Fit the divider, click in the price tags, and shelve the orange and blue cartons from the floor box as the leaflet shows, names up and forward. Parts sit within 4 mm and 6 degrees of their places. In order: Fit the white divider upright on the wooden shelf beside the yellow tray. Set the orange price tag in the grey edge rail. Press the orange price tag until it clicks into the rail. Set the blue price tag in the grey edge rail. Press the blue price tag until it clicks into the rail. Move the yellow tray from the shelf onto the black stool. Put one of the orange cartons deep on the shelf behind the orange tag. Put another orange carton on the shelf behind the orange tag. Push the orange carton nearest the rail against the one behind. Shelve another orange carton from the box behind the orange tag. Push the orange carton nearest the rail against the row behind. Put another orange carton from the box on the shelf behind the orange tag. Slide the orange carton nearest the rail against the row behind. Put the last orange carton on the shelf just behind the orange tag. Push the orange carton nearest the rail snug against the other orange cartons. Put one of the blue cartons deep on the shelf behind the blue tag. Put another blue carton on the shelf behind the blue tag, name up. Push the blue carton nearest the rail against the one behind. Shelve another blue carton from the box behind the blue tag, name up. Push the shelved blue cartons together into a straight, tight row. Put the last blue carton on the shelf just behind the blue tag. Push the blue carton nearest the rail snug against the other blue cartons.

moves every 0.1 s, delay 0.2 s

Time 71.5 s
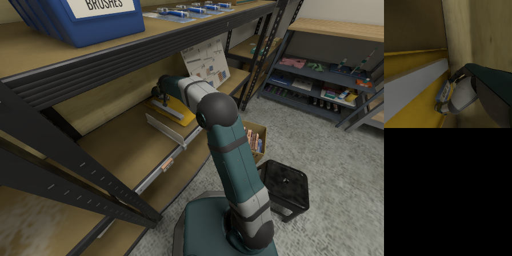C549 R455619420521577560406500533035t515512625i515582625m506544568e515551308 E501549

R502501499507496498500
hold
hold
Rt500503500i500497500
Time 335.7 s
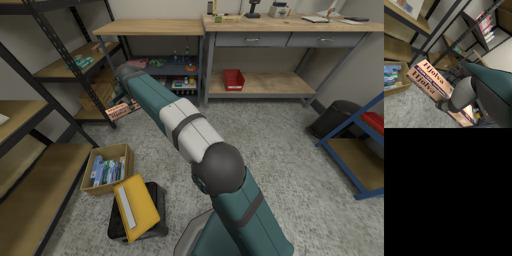C549 R427593369493599515431484570040t516517625i521573626m504573626e511557277 E535549

B490501493
B496501497
hold
hold
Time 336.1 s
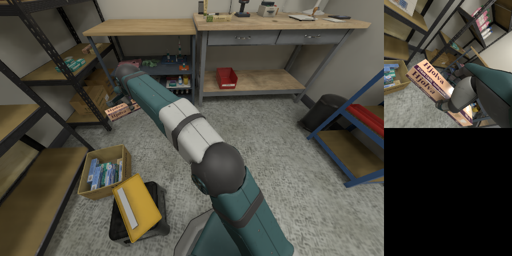C549 R427593368493599515431484570040t516517625i521572625m505573626e511557277 E535549

hold
B499500500
B493500499
B484500496
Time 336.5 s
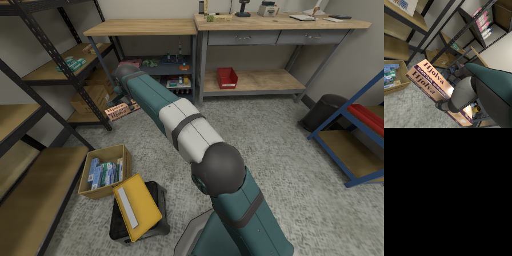C549 R427593368493599515431484570040t516517625i521572625m505573626e511557277 E535549

B473500494
B463500496
B454500494
B447500491
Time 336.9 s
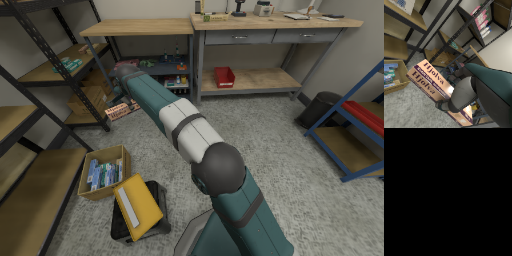C549 R427593368492599515431484570040t515517625i521572625m505573626e510557275 E535549

B442499488
B437499486
B433500482
B431500479
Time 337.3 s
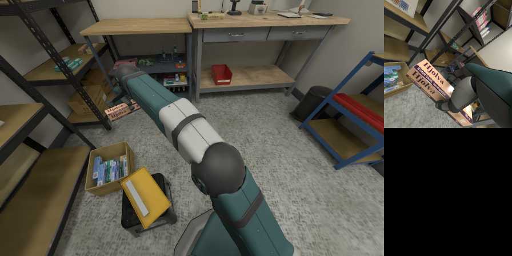C549 R427593368492599515431484570040t515517625i521572625m505573626e510557274 E535549

R501499500 B432500480
B434500480
B437500480
B442500481
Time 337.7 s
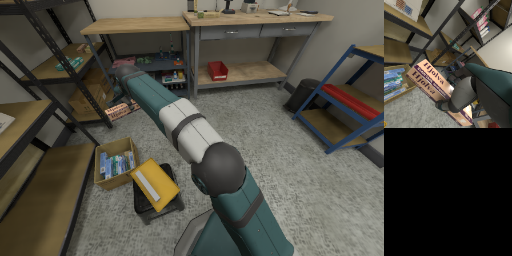C549 R427593368493599515431484570040t515517625i521572625m505573626e512557277 E535549

B448500482
R500499500 B456500484
B464499487
B474499490
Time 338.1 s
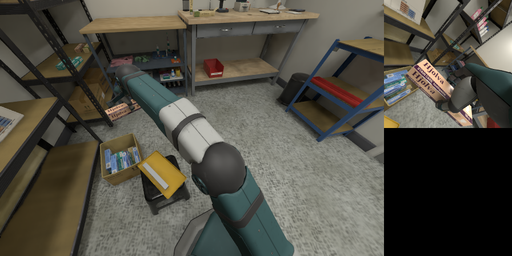C549 R427593368493599515431484570040t515517625i521572625m505573626e511557275 E535549

B484499492
hold
B499499504
B501499514
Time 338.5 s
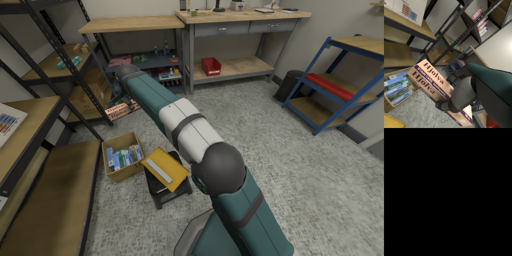C549 R427593368493599515431484570040t515517625i521572625m505573626e512557277 E535549

B500499525
R500499499 B500499534
B500499542
B500499550
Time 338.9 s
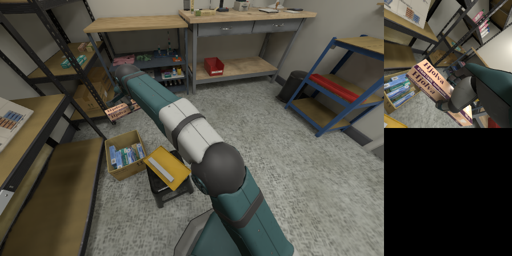C549 R427593368492599515431484570040t515517625i521572625m505573626e511557276 E535549

R500499500 B500499558
R499499499 B500499564
B500499569
B500499574
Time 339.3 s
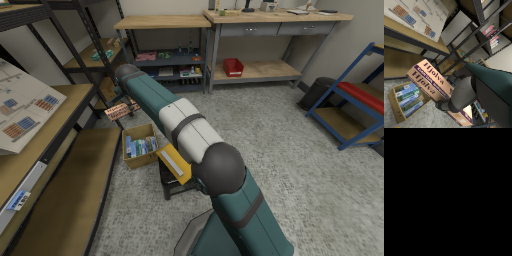C549 R426593368492599515431484570040t515517625i521572625m505573626e510557276 E535549

Rt501515497m499495498 B500499578
R500499499500500500500 B501499581
B501499582
B500499583
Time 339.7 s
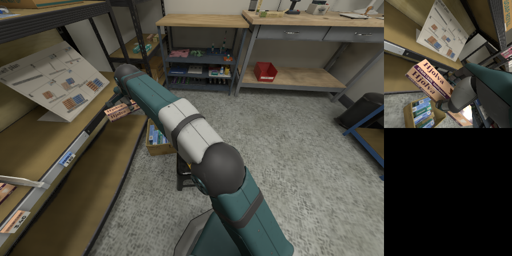C549 R426593368492599515431484570040t515517625i521572625m504573626e510557276 E535549

B500499582
B501499579
B501499576
B500499573
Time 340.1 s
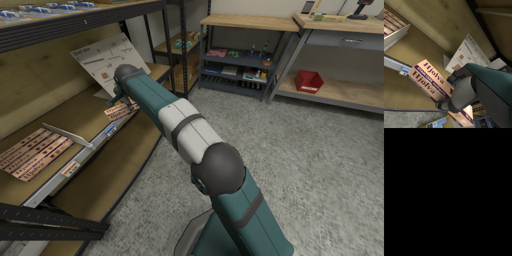C549 R426593368493599515430484570040t516518624i521573625m504573626e510557276 E535549

B500499568
B501499561
B501499554
R501499500 B501499547
